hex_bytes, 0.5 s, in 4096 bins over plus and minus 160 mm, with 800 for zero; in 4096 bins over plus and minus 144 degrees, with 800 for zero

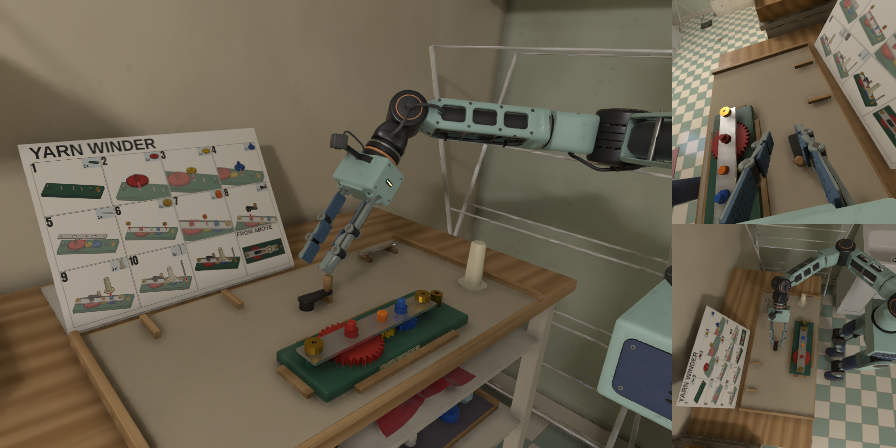R -11 306 700, -48 77 -42, -65 1 76, 40. Base. Camera 416, 2 34 94, 100 -4 0

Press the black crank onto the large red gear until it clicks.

74588E90780B8017F2B58800800800
